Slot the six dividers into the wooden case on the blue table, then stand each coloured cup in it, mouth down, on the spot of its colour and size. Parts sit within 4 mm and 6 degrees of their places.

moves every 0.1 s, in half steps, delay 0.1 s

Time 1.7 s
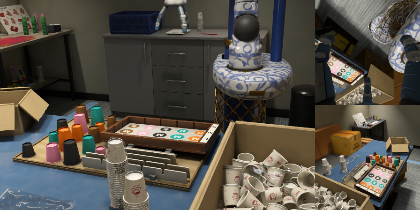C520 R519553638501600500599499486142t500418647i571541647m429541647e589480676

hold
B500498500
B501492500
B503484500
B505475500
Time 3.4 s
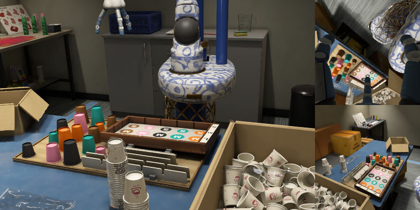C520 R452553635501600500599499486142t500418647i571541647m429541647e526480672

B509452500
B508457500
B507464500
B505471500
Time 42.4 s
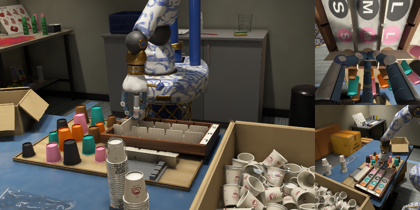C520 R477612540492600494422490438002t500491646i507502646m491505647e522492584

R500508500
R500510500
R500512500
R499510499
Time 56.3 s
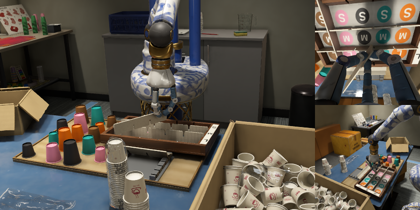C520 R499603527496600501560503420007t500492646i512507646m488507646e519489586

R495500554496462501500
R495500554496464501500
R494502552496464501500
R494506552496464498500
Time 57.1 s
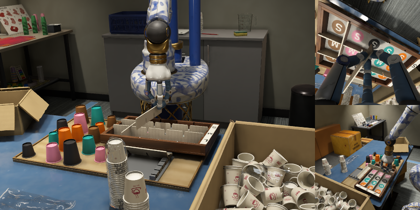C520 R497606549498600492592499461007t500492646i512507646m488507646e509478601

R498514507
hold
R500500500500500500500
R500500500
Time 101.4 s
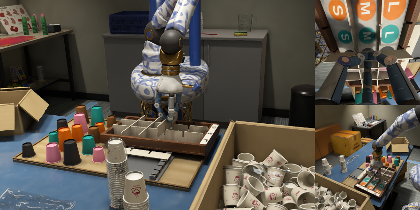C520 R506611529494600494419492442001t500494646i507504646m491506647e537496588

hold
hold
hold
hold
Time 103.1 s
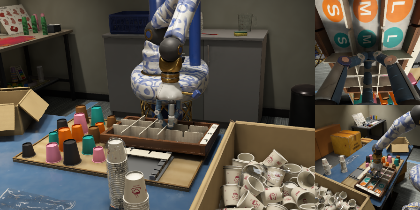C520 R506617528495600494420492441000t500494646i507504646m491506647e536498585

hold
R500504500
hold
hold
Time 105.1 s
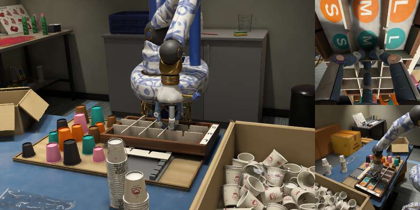C520 R506618528495600493420492441013t500485647i512507646m487507647e536499584

R489466491501490499500t500496500i505503501m497502500
R481464480501480499500i500501500
R475472474503472497500i498499500
R477484475503464497500
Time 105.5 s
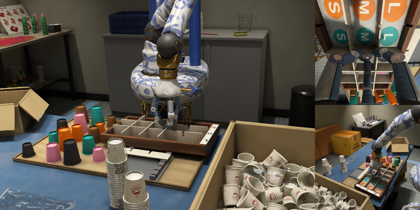C520 R504612526496600493424493435023t500481647i518511647m484509647e533496585

R477490475504462496500e474504478
R480490475504462496500
R480492475504462496500
R480494475503462497500
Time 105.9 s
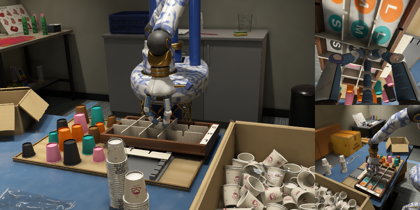C520 R499609521500600496444497417022t500481647i517510647m484509647e527496581

R478494474503462497500
R480494475503462497500
R478494474504462496500
R478494474504462496500
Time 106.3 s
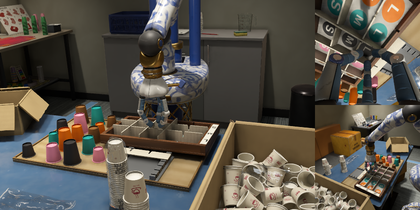C520 R495608516503600499469500405022t500481647i517510647m484509647e521498576

R480496475504462496500
R478496477503462497500
R477500475503462497500
R478502474503462497500
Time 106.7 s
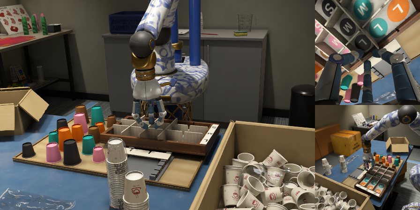C520 R490607510506600504500504400022t500481647i517510647m484509647e513502570

R478504474504462496500
R481508477504464496500
R481512477503462497500
R482516478503462497500e484532477
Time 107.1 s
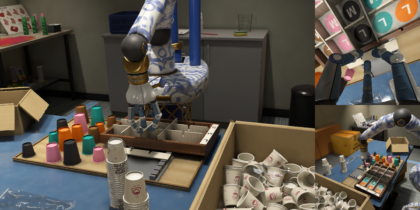C520 R486608505507599508524507403022t500481647i517510647m484509647e509506566

R486522483502462496500
R488526484504464496500
R490530490503466497500
R495534494503470497500
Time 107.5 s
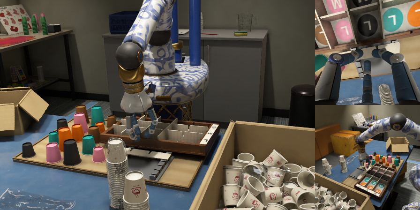C520 R483612501506599513550508414022t500481647i517510647m484509647e505513561

R497532497501480499500
R499526499499490499500
R500516500499496499500
hold
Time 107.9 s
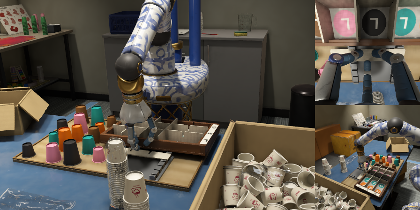C520 R482619500505599515563508423022t500481647i517510647m484509647e503518558

hold
R501504499
R500510497
R499512499
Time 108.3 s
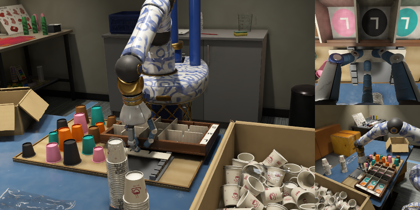C520 R482620500506599515563508423022t500481647i517510647m484509647e503518558

R500510500
R501506499
R503504494
R503502489
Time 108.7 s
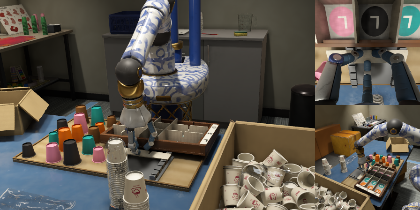C520 R482622500506599514563508423021t500481647i517510647m484509646e503520557

R506500483m498502501
R506500480m498503501
R506500478m497503501
R505500479
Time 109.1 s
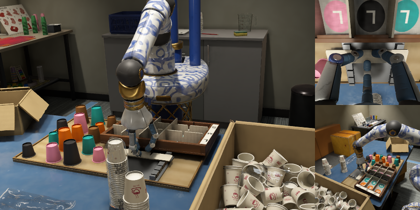C520 R483622497506599515563508423021t500481647i517510647m485508646e502522556

R505502482
R505500485m498502501
R503498489m500500501
R502494496m501499500
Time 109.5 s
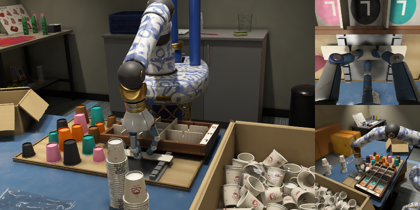C520 R485622493506599515563508423023t500481647i517510647m483510647e502526554

R500492500499500501500
hold
hold
hold
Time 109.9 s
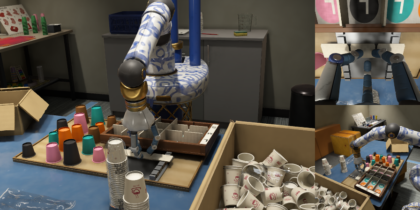C520 R485621492505599514563508423022t500481647i517510647m483510647e502526555

R499498501t500495500i504503500m496502500
Rt500489500i509505500m491505500
R498498504t500485500i514508500m486508500
R498500507501500499500t500486500i513507500m487508500
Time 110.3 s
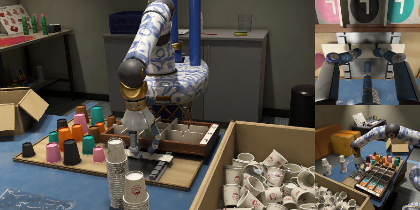C520 R484621492505599514563508423034t500474647i521512647m479512647e502526555

R497498508m491505500
R496498507503500500500
R496498507503500500500
R497502508
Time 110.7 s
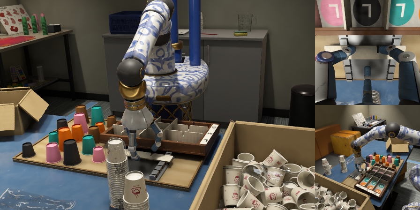C520 R484620494506599516563509423058t500463647i532518647m468519647e502525555

R498502507501500499500
R498500507
R498502507
R500502508
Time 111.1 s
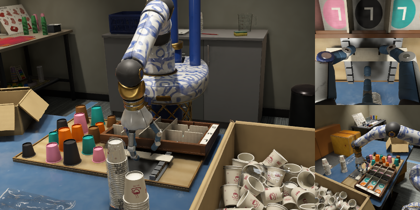C520 R483621496506598516563509423059t500463647i532518647m468519647e502524555

R501504507
R501504507
R501508504
R500508503
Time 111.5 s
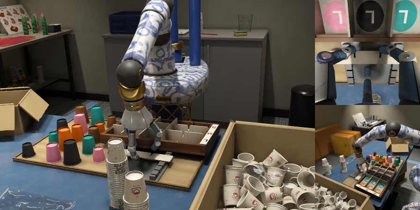C520 R484622497506598516563509423059t500463647i532518647m468519647e502523556

R500510500
R500510500
R500508500
hold
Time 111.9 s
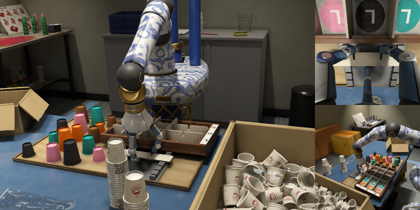C520 R484624497506598516563509423059t500463647i532518647m468519647e502524555

R500502503
hold
R500500500
hold
R500500500499500501500
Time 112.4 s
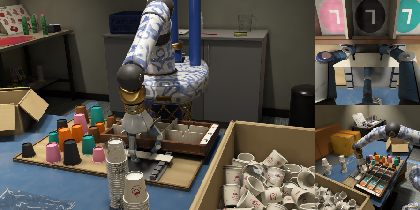C520 R484624497506598516563509423059t500463647i532518647m468519647e502524555

R500500500494500503500
R500500500487500504500e518478510
R500502500486500505500
R501500501486500505500
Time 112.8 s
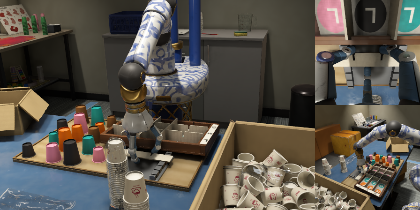C520 R484625497504599509563505423059t500463647i532518647m468519647e505521557

hold
hold
hold
Rt500504500i497498500m503498500
R500500500t500506500i495497500m505497500
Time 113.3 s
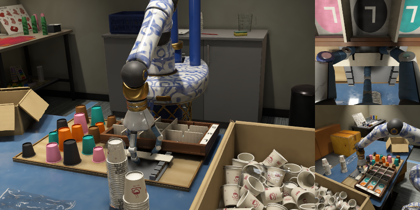C520 R484625497503600506563503422059t500463647i532518647m468519647e506519558

hold
Rt500502499i498499499m502499499
Rt500504498i494497498m506497498
Rt500506498i492496497m508495497
hold
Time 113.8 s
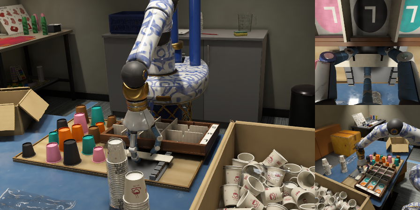C520 R484625497503600506563503422049t500468646i528516646m471517647e506519558

Ri495498499
Ri496500499
hold
hold
R500492500
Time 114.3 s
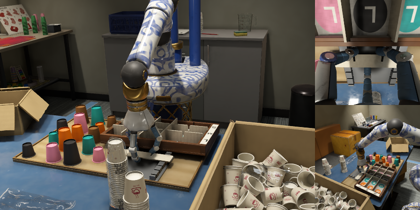C520 R484625497503600506563503422045t500470646i525514646m472517646e506519558

R500484500
R500480500
R500480500
hold
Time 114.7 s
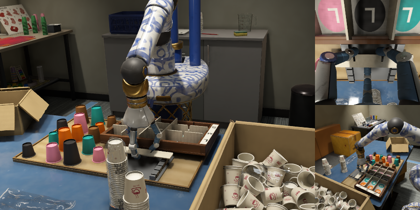C520 R484622497503600506563503422045t500470646i525514646m472517646e506518559

hold
Ri496501499m507494497
hold
R500496500
